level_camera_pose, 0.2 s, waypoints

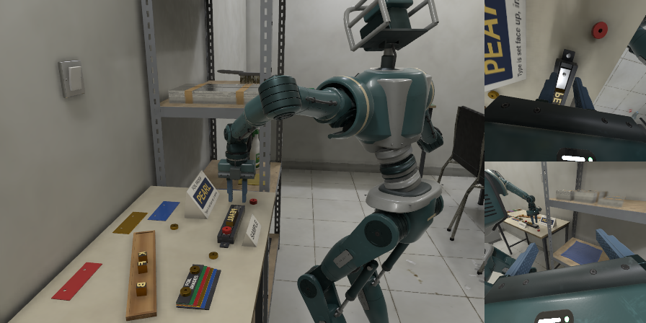R 484 248 1648, -91 7 -41, -42 -26 87, 110. L -19 477 1084, 0 100 -1, 99 0 -13, 32. Base. Camera 534, 0 31 95, 100 1 0
R621562662409507459458474587110 L495619521500600499599500487032 B500500500

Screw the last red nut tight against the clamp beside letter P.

L497614524500600499599500512037
